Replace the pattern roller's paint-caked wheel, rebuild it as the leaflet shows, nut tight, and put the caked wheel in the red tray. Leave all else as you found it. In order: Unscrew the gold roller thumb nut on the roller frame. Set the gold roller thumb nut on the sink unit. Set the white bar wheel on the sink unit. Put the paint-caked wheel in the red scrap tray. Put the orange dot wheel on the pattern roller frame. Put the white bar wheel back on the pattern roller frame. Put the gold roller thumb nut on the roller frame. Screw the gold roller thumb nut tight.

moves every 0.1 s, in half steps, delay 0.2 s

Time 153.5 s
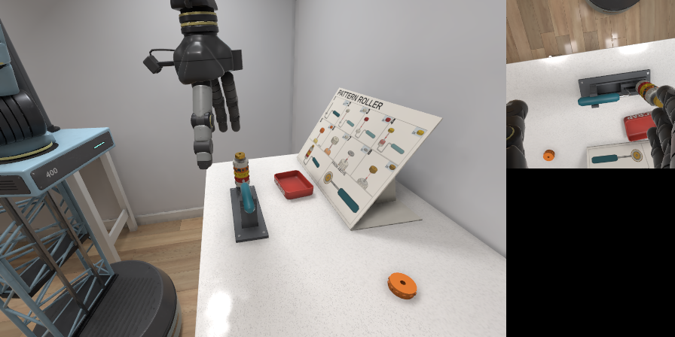C528 R478536360500600500503500600152t500408676i530590678m500590678r470590678e374419377

hold
B505500500
B517500500
B533500500
B546500500
B552500501
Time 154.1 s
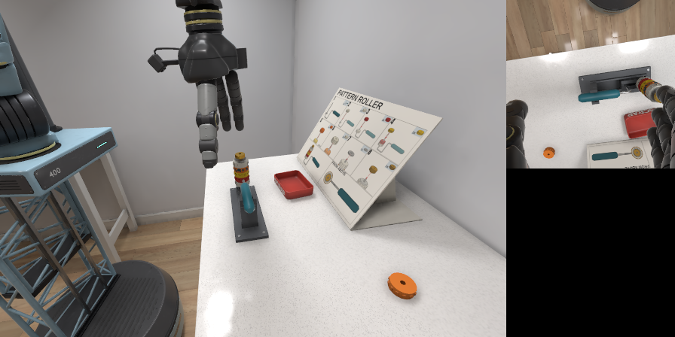C528 R482536360501600500503500600152t500408676i530590678m500590678r470590678e377419376

B552500501
B546500500
B534500500
B518500500
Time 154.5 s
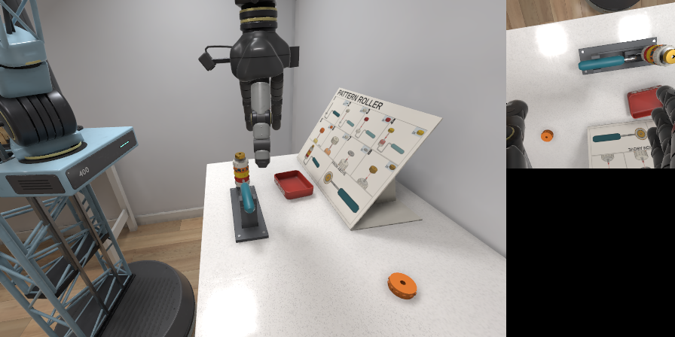C528 R504536359500600500503500600152t500408676i530590678m500590678r470590678e398419376

hold
hold
hold
hold
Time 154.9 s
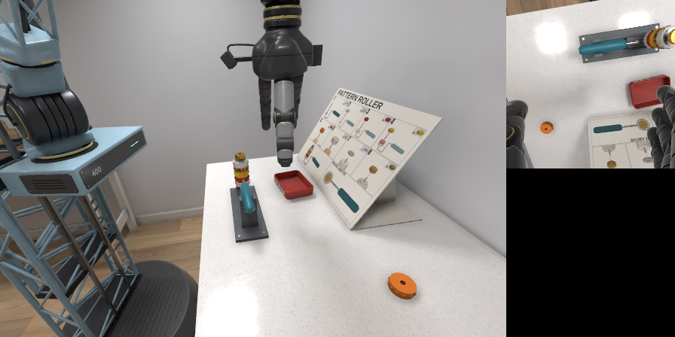C528 R510536359500600500503500600152t500408676i530590678m500590678r470590678e407419375

hold
hold
Ri500504499r500504499
Ri500514494r500514494
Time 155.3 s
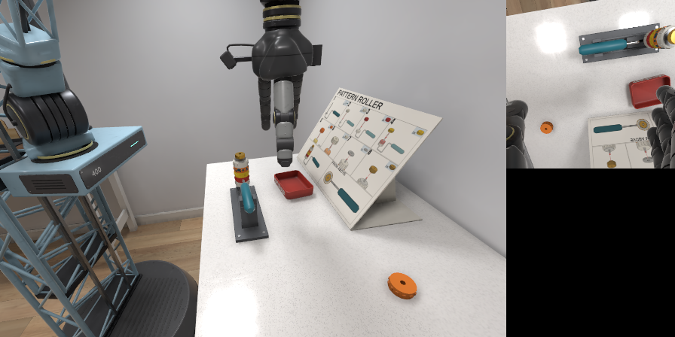C528 R510536359500600500503500600152t500408676i530590678m500590678r470590678e407419375

Ri500522488r500522488
Ri500520488r500520488
Ri500516489r500516489
Ri500515489r500515489
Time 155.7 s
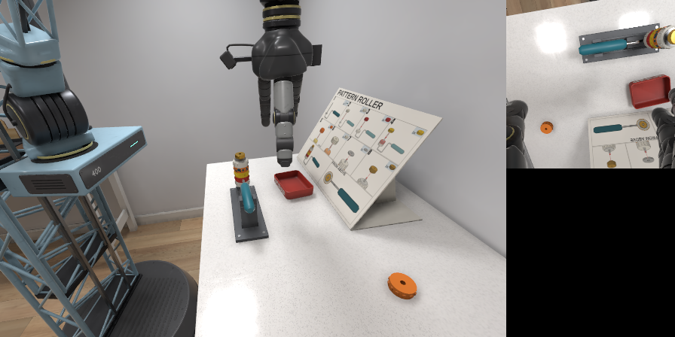C528 R510536359500600500503500600152t500408676i530606671m500590678r470606671e407419375

Ri500511491r500511491
hold
Rt500501500
R495500506500526500500t500504500m500496500
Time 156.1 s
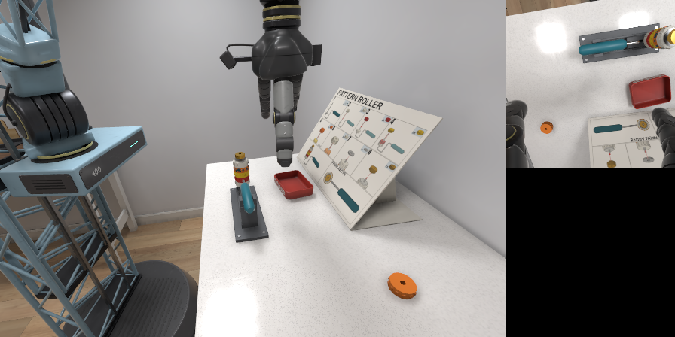C528 R510536359500600500503500600152t500407676i530623658m500590678r470623658e407419375

R489500517500560500500t500507500m500493500
R485500524500580500500t500510500m500490500
R484500526500584500500t500511500m500490500
R484500523500584500500t500510499m500490499
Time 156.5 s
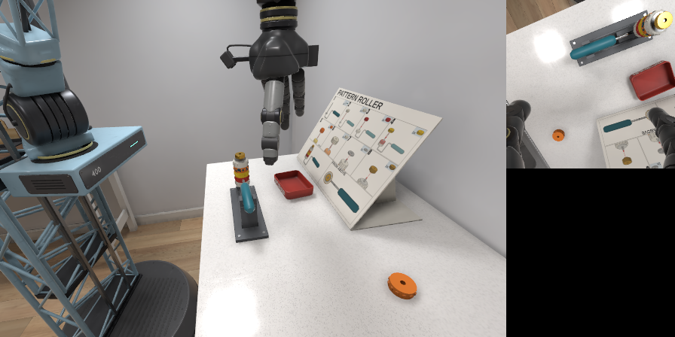C528 R509536361500600500531500595148t500413676i530625657m500584679r470625657e406418378

R484500523500584500500t500508499m500489499
R484500526502582501500t500506500m500490500
R485500524502582501500t500506500m500490500
R485500521500582500500t500507500m500489500
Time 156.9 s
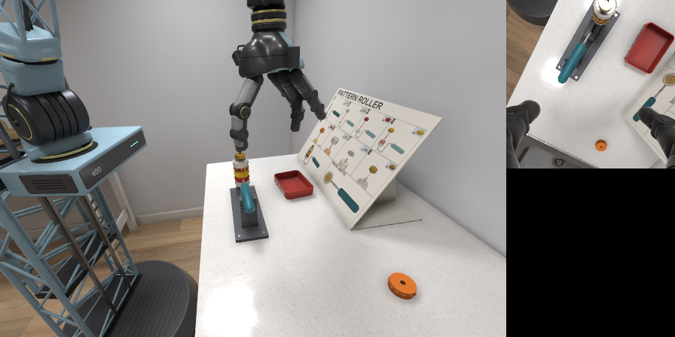C528 R505536366500600500582500558123t500424676i530625657m500571678r470625657e404416384

R484502523500582500500t500508500m500488500
R485502524500580500500t500508500m500488500
R486502523500580500500t500508500m500488500
R486502523500580500500t500508500m500488500
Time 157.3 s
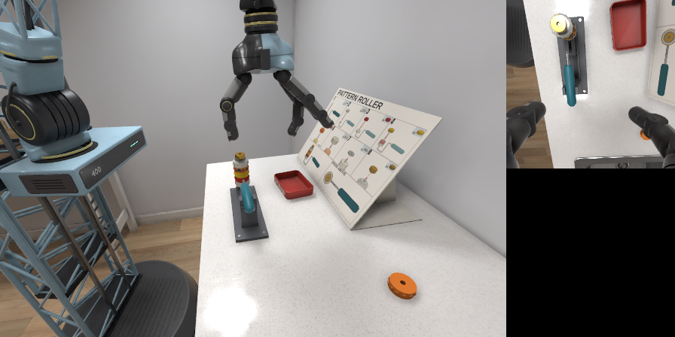C528 R502537371500600500600500500103t500432676i530625657m500558678r470625657e402414389

R485502521502580501500t500509500m500489500
R485504521502580501500t500509500m500489500
R486502523500580500500t500510500m500490500
R485502524500580500500t500509500m500495500
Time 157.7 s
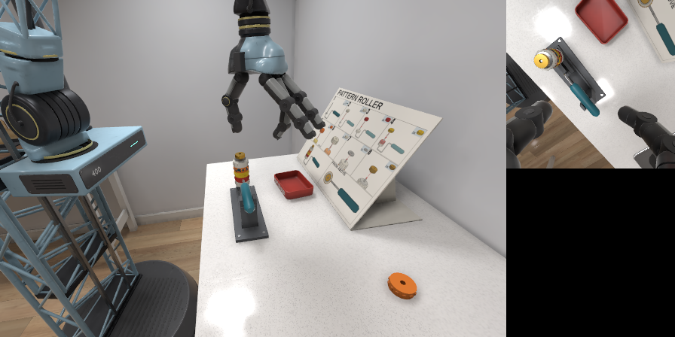C528 R499537376500600500582500443081t500440676i530625657m500544678r470625657e399413393

R485504524500580500500t500509500m500496500
R485506521500580500500t500510500
R485506521500580500500t500511500
R485506524502580501500t500502499m500497499
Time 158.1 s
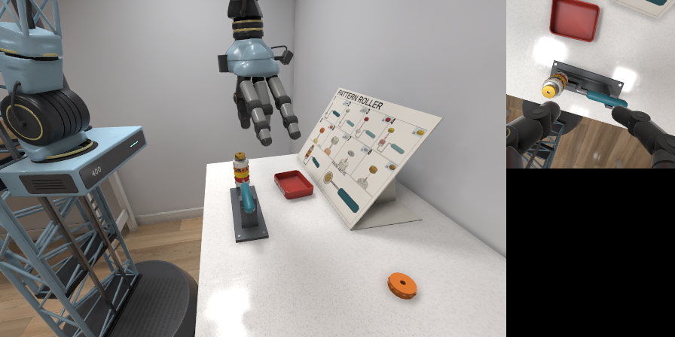C528 R496538381501600500535500406063t500450676i530625657m500537678r470625657e397412397

R486504523502580501500t500510498i500496504m500482496r500496504
R488506521500580500500t500502500i500500501m500500501r500500501
R485508521499580502500t500505500m500504501
R485508521499580502500
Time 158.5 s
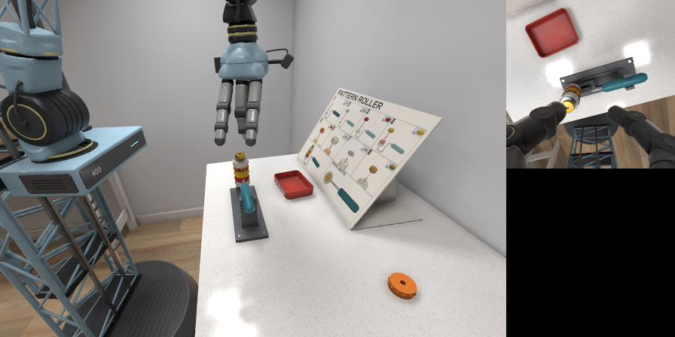C528 R493539385500600500476501403045t500459675i530624658m500528676r470624658e395411400

R488508521500580500500i500501499r500501499
R486510520500580500500
R486510520500580500500
R488510521500582500500i500502498r500502498
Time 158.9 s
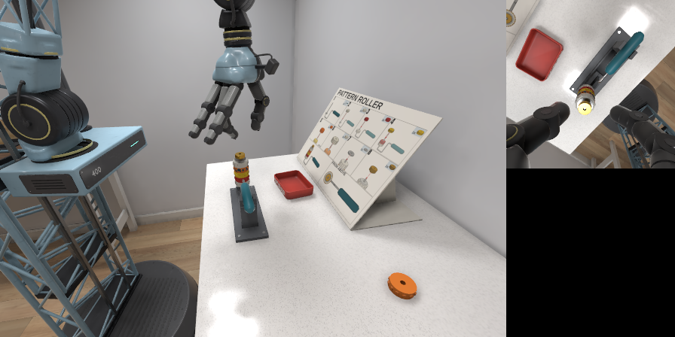C528 R490541390500600500425500434051t500461676i530623658m500535678r470623658e393411403

R489508517500566500500
R494506511500536500500
R497502503500514500500
R499502502500508500500
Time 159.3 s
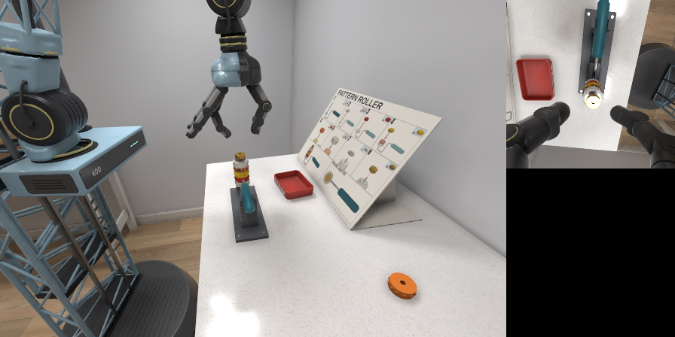C528 R487543394500600500402500480051t500462676i530623659m500536678r470623659e392410405

R499500502500508500500
R499500502500508500500
R499502502500508500500
R499502502500508500500
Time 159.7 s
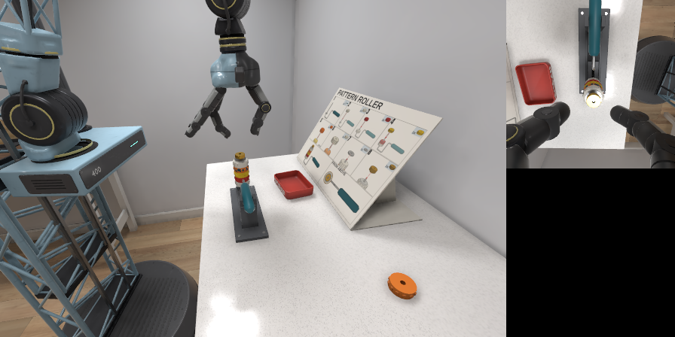C528 R487544394500600500401500488051t500462676i530623659m500536678r470623659e392410406

R497502503502508501500
R497502503502508501500
R499502502500508500500
R499500502500508500500
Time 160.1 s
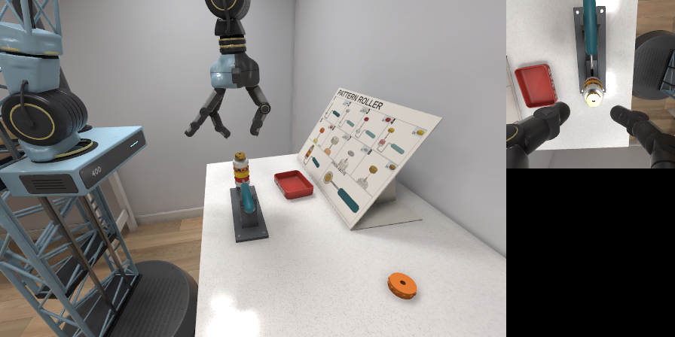C528 R487544395500600500400500494051t500462676i530623659m500536678r470623659e392410406

R499502502500508500500
R499502502500508500500e503502518
R499502502500510500500e503502531
R499500504500510500500e502502533
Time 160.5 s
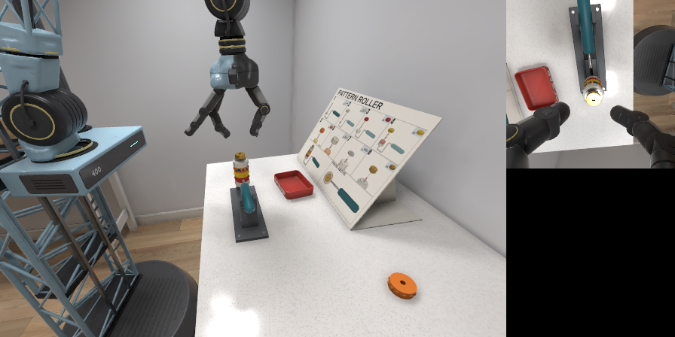C528 R487544395500600500400500500051t500462676i530623659m500536678r470623659e392410406

R497502503500508500500e503502531
R497502500500508500500e504504529
R499502502500508500500e503504531
R500500503498510499500e501504530
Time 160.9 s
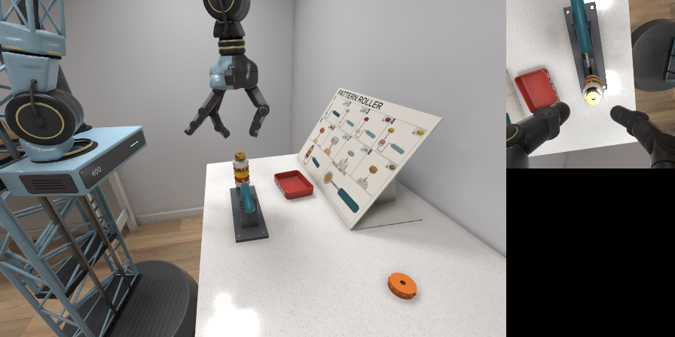C528 R486545395500600501400500507051t500462676i530623659m500536678r470623659e392411412

R499500502500510500500e503504528
R499502502499508502500e505506528
R499502502499508502500e504506529
R500500503500508500500e501504524
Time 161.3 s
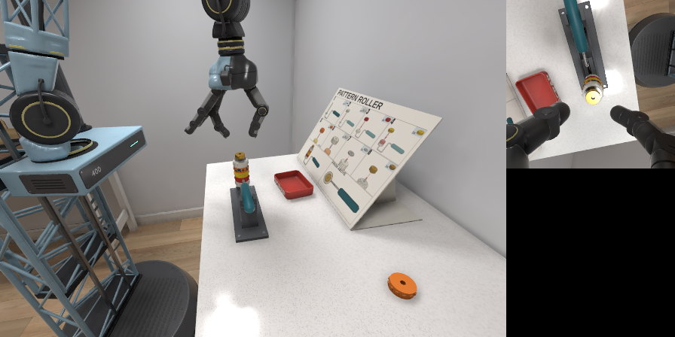C528 R486545396500600501401500514051t500462676i530623659m500536678r470623659e393411418

Re500502513
hold
hold
hold
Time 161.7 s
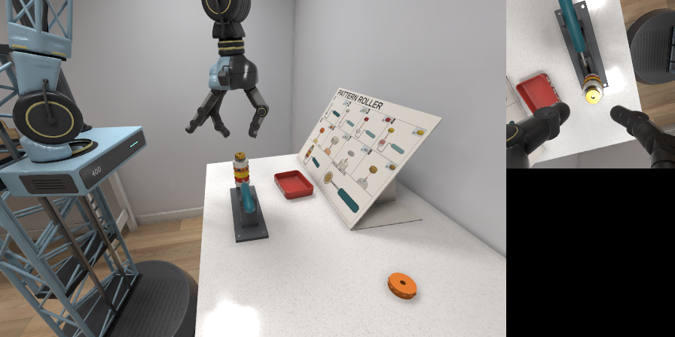C528 R486545396500600500402500518051t500462676i530623659m500536678r470623659e393413423

R497520503t500502500i500502498m500497500r500502498e512506520
R496542505t500505500m500495500e526516540
R496560507e538524555
R496566507t500502499m500496499e540526549
R496554505t500509498i500499500m500485496r500499500e533518530
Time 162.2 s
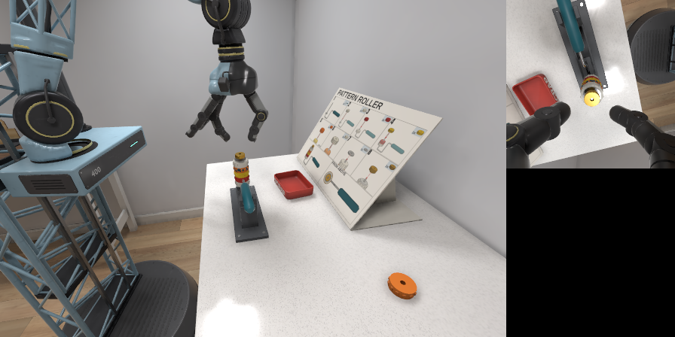C528 R486549397500600501402500518047t500463676i530622659m500533678r470622659e396414427

R497536503t500500501i500503497m500499500r500503497
R496516502t500506499i500502498m500493498r500502498
R499504502t500498501i500505496m500507502r500505496
Ri500505496r500505496
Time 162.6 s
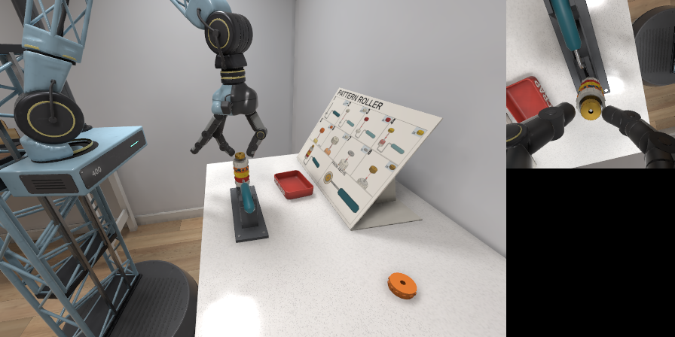C528 R485561398500600500402500518031t500469675i530619662m500523676r470619662e403419435

hold
R500500500i500503497r500503497
hold
Rt500501500m500499500
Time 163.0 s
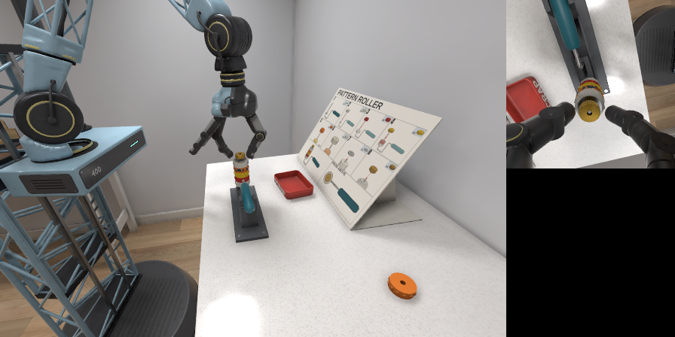C528 R485561398500600500402500518038t500468676i530623658m500529678r470623658e404419435

R501502498t500505500m500496500
R501504498
R501504498m500496500
Rt500504500m500496500
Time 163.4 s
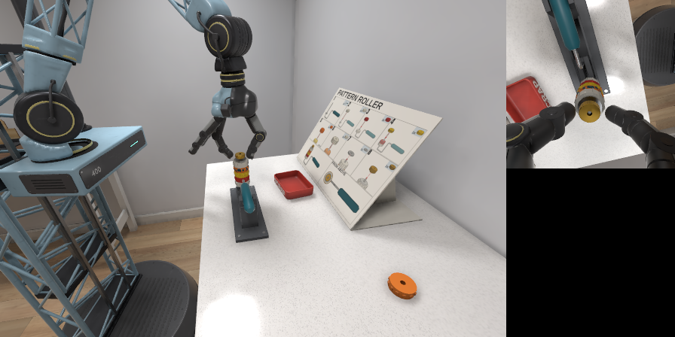C528 R485562398500600500402500518035t500470676i530624657m500528678r470624657e404419435

Rt500504500m500496500
Rt500504500m500496500
Rt500504500m500496500
Rt500504499m500493498
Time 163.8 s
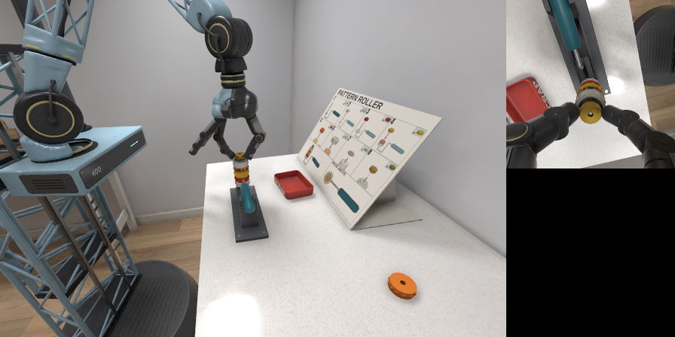C528 R485562398500600500402500518026t500475676i530624657m500523678r470624657e404419435

Rt500514495i500494505m500478491r500494505
R500500500498496499500t500524490i500493506m500464482r500493506
R500500500498476499500t500527488i500492506m500461479r500492506
R498500499500456500500t500527487i500492506m500460479r500492506
R498498499500446500500t500527488i500492506r500492506
R500498500500444500500t500526488i500492505r500492505
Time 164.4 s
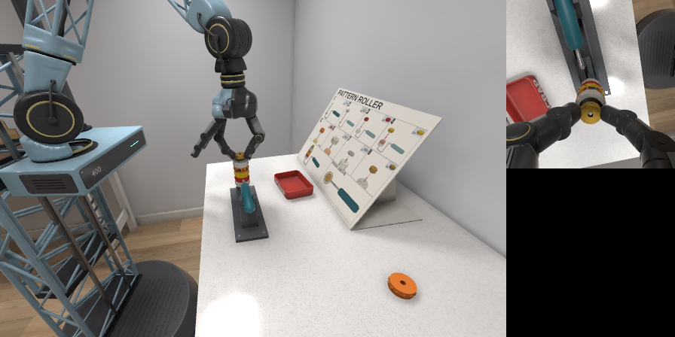C528 R485562398500600500401500510020t500477675i530618662m500521677r470618662e404419434

R500498500500444500500i500492505r500492505
R502498501500442500500i500492505r500492505
R500498500500442500500i500492505r500492505
R500500500500448500500i500492505r500492505
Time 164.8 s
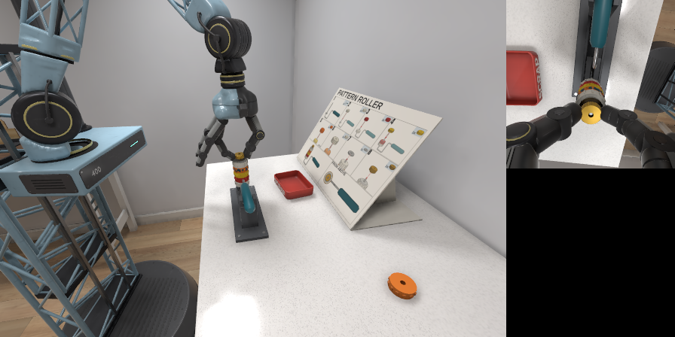C528 R485562398500600500404500470020t500478675i530608669m500521677r470608669e403417429

R500500500500468500500i500492504r500492504
R500498500
hold
Ri500497501r500497501
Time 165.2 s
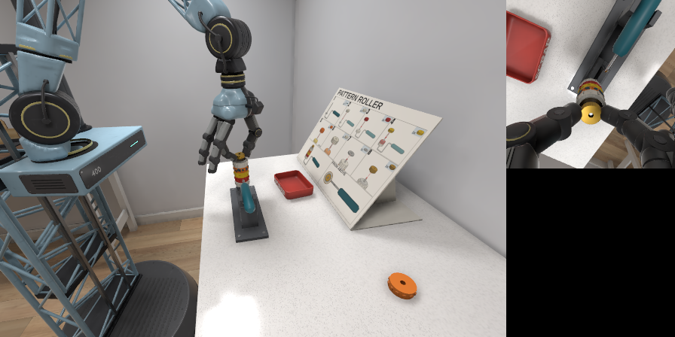C528 R485562398500600500421500439020t500478675i530599675m500521677r470599675e403416425

R500498500501494498500t500524490m500463482
R500500500500462500500t500520492m500469486
R498500499500426500500t500517494m500473489
R500498500500410500500t500515495m500476491
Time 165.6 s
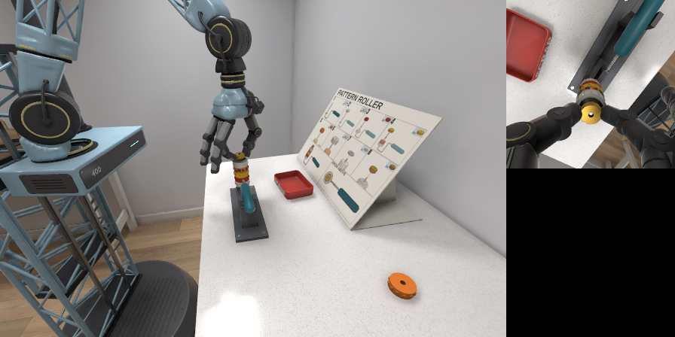C528 R485562398500600500422500437020t500478675i530595676m500521677r470595676e403416425

R498498499500408500500t500513495m500478491
R500500500500410500500t500513495m500480492
R500500500500410500500t500512496m500480493
R500500500502410501500m500481493
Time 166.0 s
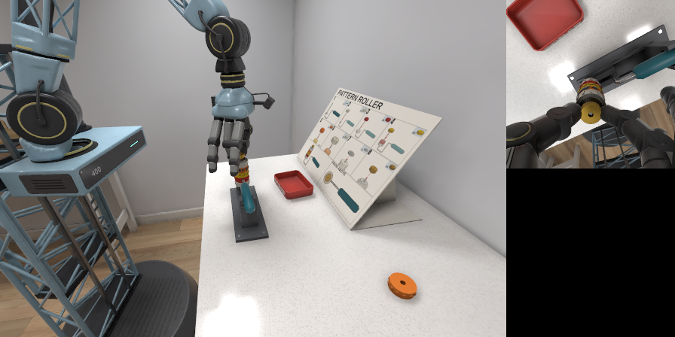C528 R485562398500600500472500404021t500477675i530594676m500521677r470594676e402415419

R500500500502410501500t500511496
R501500498500410500500m500482493
R500500500501410498500
R498500499500410500500
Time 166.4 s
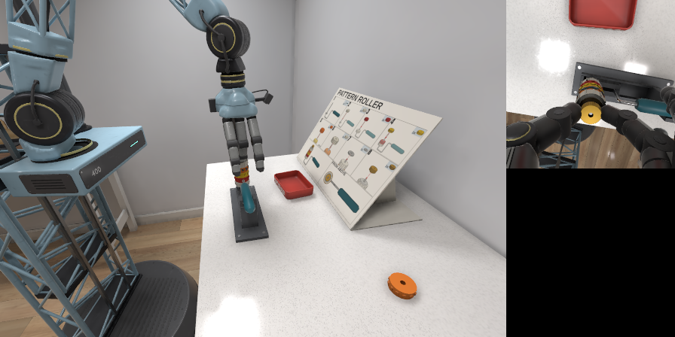C528 R485562398500600500538500408021t500477675i530594676m500521678r470594676e402414414

R498500499500412500500
R500500500502412501500
R500500500502410501500
R500500500500410500500
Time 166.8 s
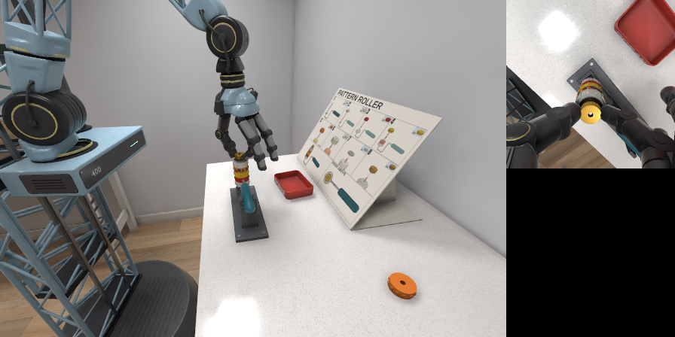C528 R485562398500600499587499451021t500477675i530594676m500521677r470594676e401414410

R498500499500410500500
R498500499500410500500
R501500498500412500500m500483494
R500500500500414500500
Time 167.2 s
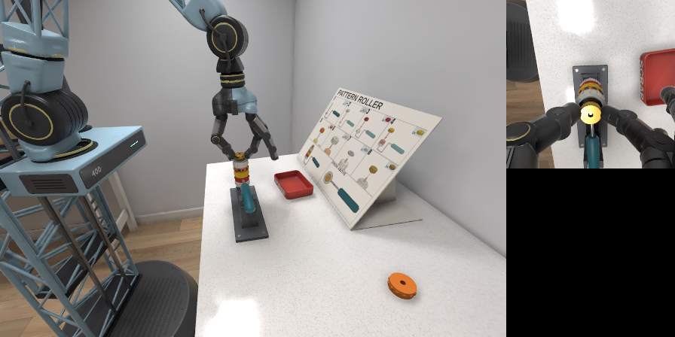C528 R485562398500600500599500517021t500477675i530594676m500521677r470594676e401413406

R500500500500414500500
R500500500500414500500
R500500500500414500500e501502493
R500500500500414500500
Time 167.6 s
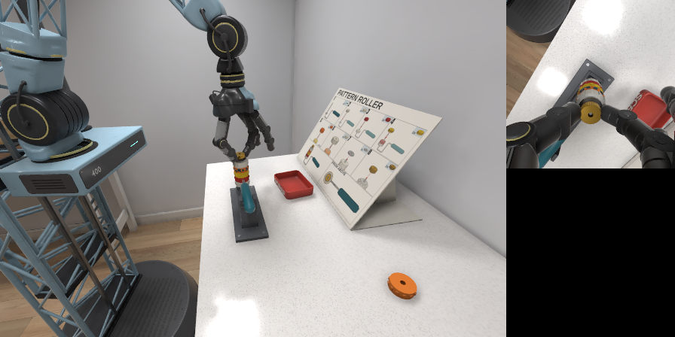C528 R485562398500600500568500573021t500477675i530594676m500521677r470594676e401413402

R500500500500414500500
R500500497500414500500
R500500500500414500500
R500500500500414500500
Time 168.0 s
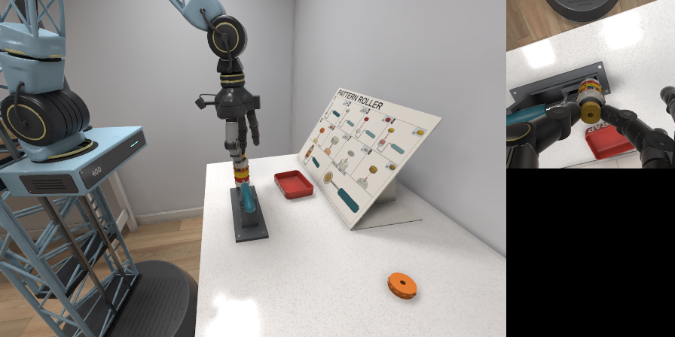C528 R485562398500600500510500599021t500477675i530594676m500521678r470594676e401413400

R500500500500414500500
R500500500500414500500
R500500500500412500500
R500500500500412500500
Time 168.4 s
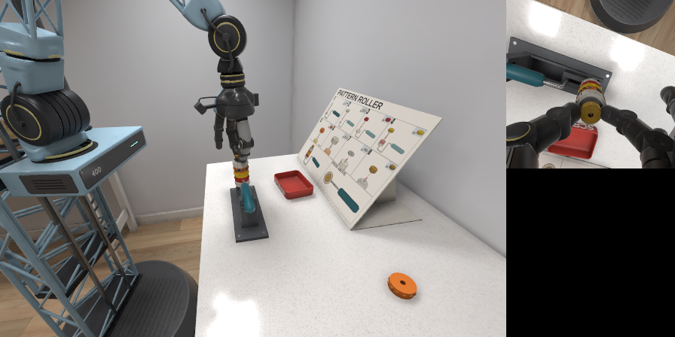C528 R485562398500600500448500586022t500477675i530594676m500521678r470594676e401413397

R500500500500424500500
R500500500500452500500
R500500500500476500500
R500500500501484498500
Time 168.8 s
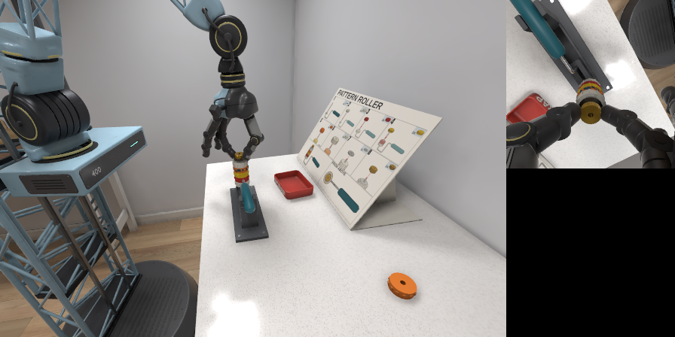C528 R485562398500600500408500539022t500477675i530594676m500521678r470594676e401414393

R500500500501484498500
R500500500500484500500
R500500500500484500500
R500500500500484500500
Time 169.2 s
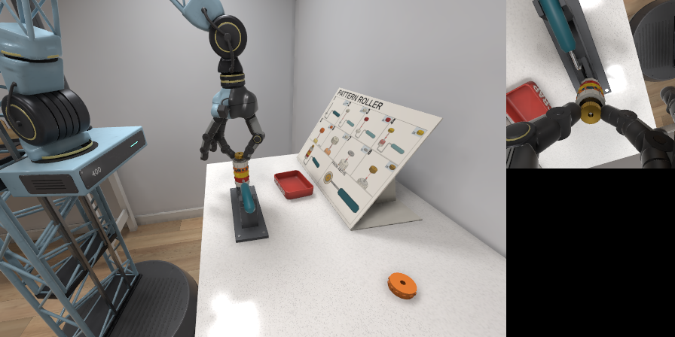C528 R485562398500600501403500524022t500477675i530594676m500521678r470594676e401414392

R500500500500484500500
R502500501500484500500
R500500500500484500500
R500500500500484500500e499500486
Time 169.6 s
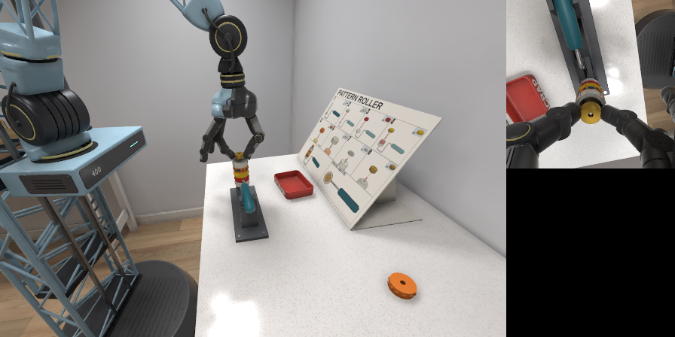C528 R485562398500600500401500512022t500477675i530594676m500521678r470594676e401414391

R500500500500484500500e499502470
R500500500500486500500e500504466
hold
hold
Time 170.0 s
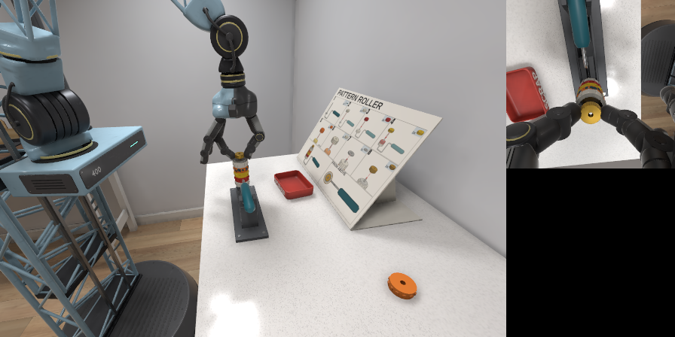C528 R485562398500600500400500500022t500477675i530594676m500521678r470594676e401414388

hold
hold
Rt500507498m500490497
R500500500500502500500t500501500m500498500
Rt500499500m500501500
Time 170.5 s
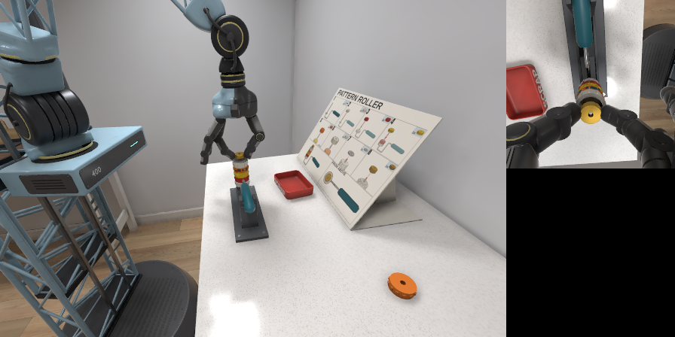C528 R485562398500600500400500497022t500477675i530594676m500521678r470594676e401414386

R500500500500506500500
R500500500500538500500t500499500
R500500500500572500500t500499500m500501500
R500500500500586500500t500496500m500504500
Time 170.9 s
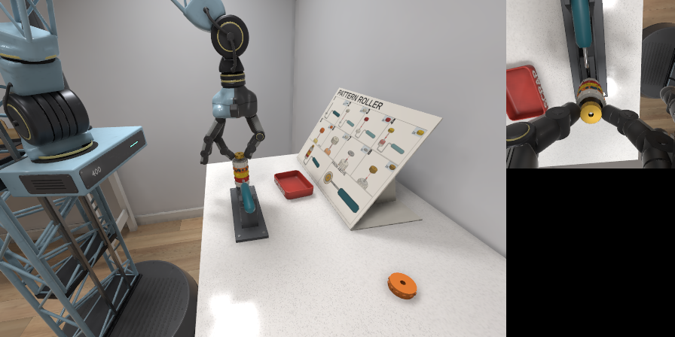C528 R485562398500600500400500499025t500475676i530594676m500523678r470594676e401414386

R500500500500588500500t500493500i500514493m500506500r500514493
R500500500500590500500t500494500i500517491r500517491
R500500500500590500500i500517490m500503500r500517490
R498500499499590502500t500499500i500516489r500516489
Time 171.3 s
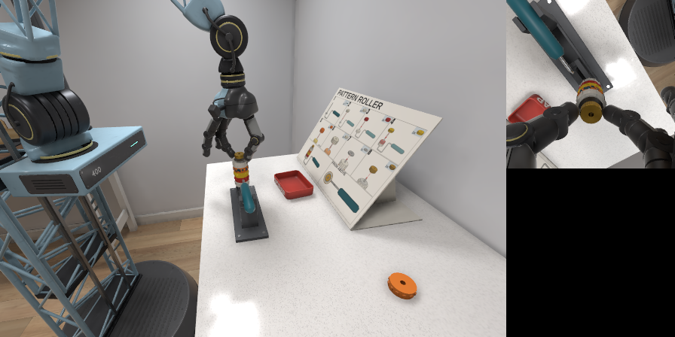C528 R485562398500600501416500554032t500472676i530597675m500527678r470597675e401414390

R498500499499588502500i500514490r500514490
R500500500500588500500i500511492r500511492
R500500500500588500500
R500498500500590500500i500502498r500502498
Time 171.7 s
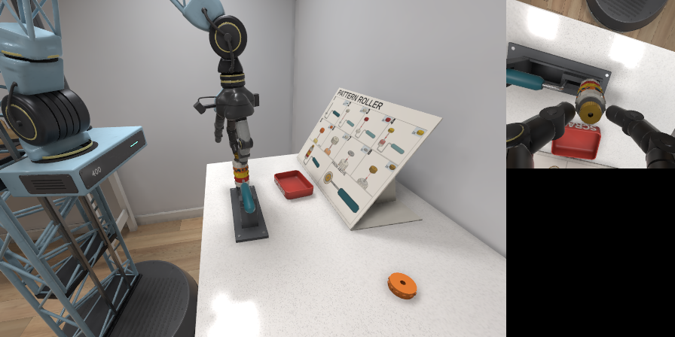C528 R485562398500600500468500595038t500468676i530619662m500530678r470619662e401414393

R500500500499590502500
R498500499499588502500i500502498r500502498
R498500499500588500500i500503497r500503497
R500500500500588500500
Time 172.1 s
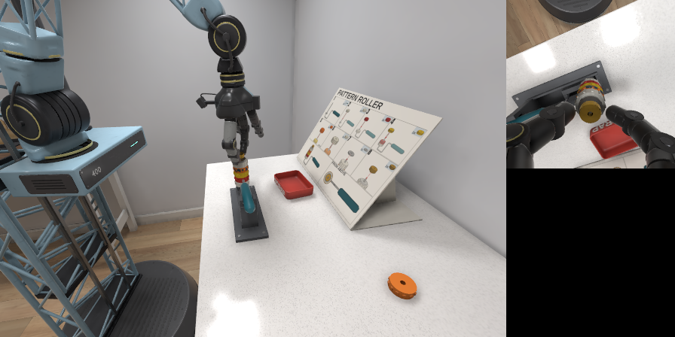C528 R485562398500600500534500594038t500468676i530622659m500530678r470622659e401413397

R500500500500588500500
R500500500500588500500
R499498502500590500500
R499498502500590500500
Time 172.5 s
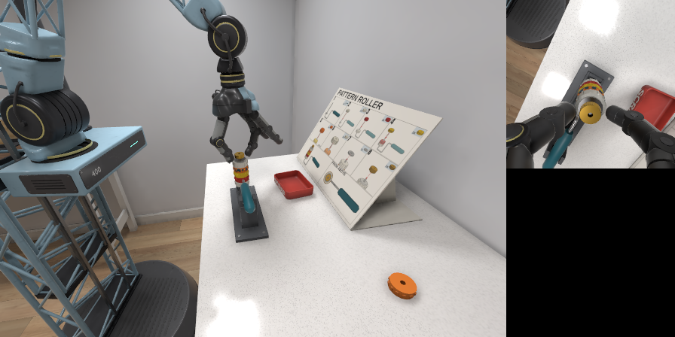C528 R485562398500600500585500553038t500468676i530622659m500530678r470622659e401413400

R500500500500588500500
R500500500500588500500
R500500500500588500500
R500500500500588500500
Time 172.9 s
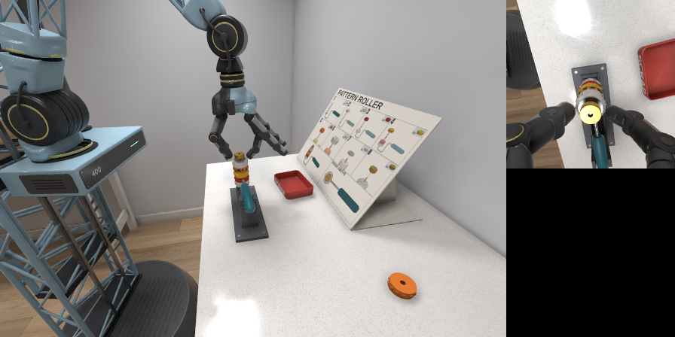C528 R485562398500600500599500489038t500468676i530622659m500530678r470622659e401413403

R500500500500590500500
R500500500500590500500
R500500500500588500500
R500500500500588500500
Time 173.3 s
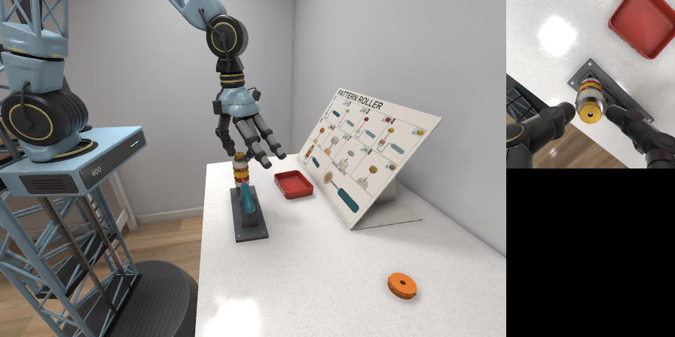C528 R485562398500600500571500429038t500468676i530622659m500530678r470622659e401413407

R498500499500588500500
R500500500500588500500
R500500500499588502500
R500500500499590502500
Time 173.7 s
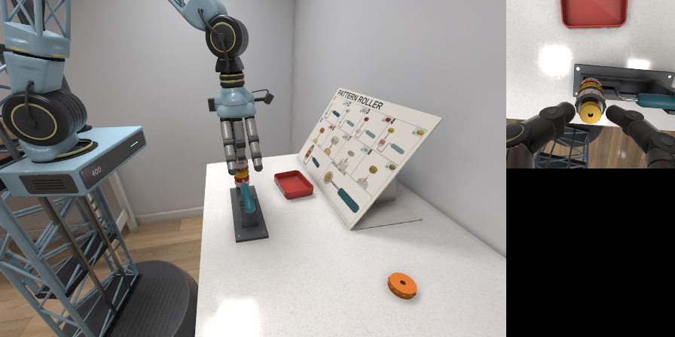C528 R485562398500600500512500401038t500468676i530622659m500530678r470622659e401414410

R500500500500590500500
R500500500500588500500
R500500500500588500500
R500500500500588500500
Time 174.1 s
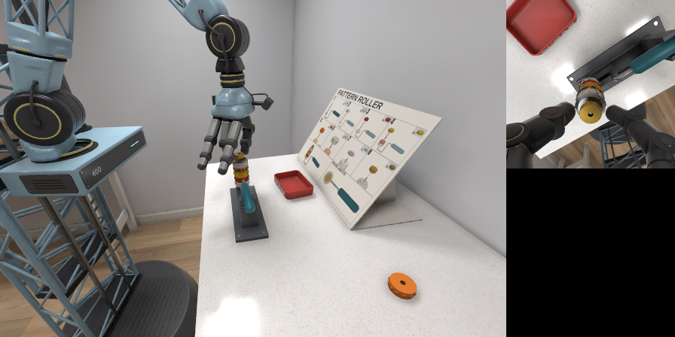C528 R485562398500600500448500415038t500468676i530622659m500530678r470622659e401414414

R500500500500590500500
R500500500500590500500
R500500500500568500500
R500498500500532500500
